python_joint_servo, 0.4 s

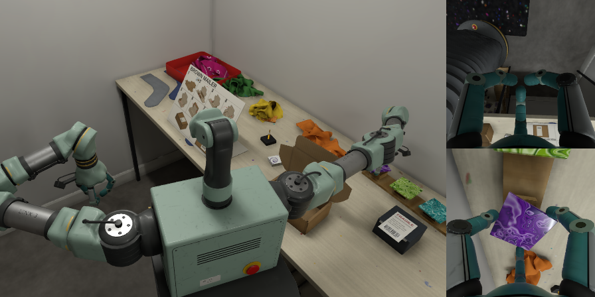R joints 99 79 -116 33 -104 94 24, 312 -813 62, 2 -4 -100, 18 98 -4, 93, tips 0 -49 146, 50 26 147, -51 28 147. L joints 96 63 -81 133 -120 121 80, 359 272 169, 0 0 -100, 64 77 0, 14, tips 0 15 133, 13 -7 132, -13 -7 132. Torso joints 331. Base. Camera -456 169 984, 72 -28 -63, -34 -94 3
right.servo_j([1.727, 1.386, -2.030, 0.577, -1.807, 1.644, 0.420])
right.gripper.move(0.093)
right.move_thumb(0.000, -0.049, 0.146)
right.move_index(0.050, 0.026, 0.147)
right.move_middle(-0.051, 0.028, 0.147)
left.servo_j([1.675, 1.106, -1.418, 2.319, -2.095, 2.108, 1.389])
left.gripper.move(0.014)
left.move_thumb(0.000, 0.015, 0.133)
left.move_index(0.013, -0.007, 0.132)
left.move_middle(-0.013, -0.007, 0.132)
torso.move(0.331)
base.move(0.000, 0.000, 0.000)

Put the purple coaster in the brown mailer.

right.servo_j([2.192, 1.501, -2.039, 0.933, -2.369, 2.061, 0.363])
right.gripper.move(0.078)
right.move_thumb(0.000, -0.042, 0.145)
right.move_index(0.030, 0.020, 0.146)
right.move_middle(-0.032, 0.021, 0.146)
left.servo_j([1.675, 1.106, -1.419, 2.318, -2.096, 2.108, 1.388])
left.move_thumb(0.000, 0.015, 0.132)
left.move_index(0.013, -0.007, 0.133)
left.move_middle(-0.014, -0.007, 0.133)
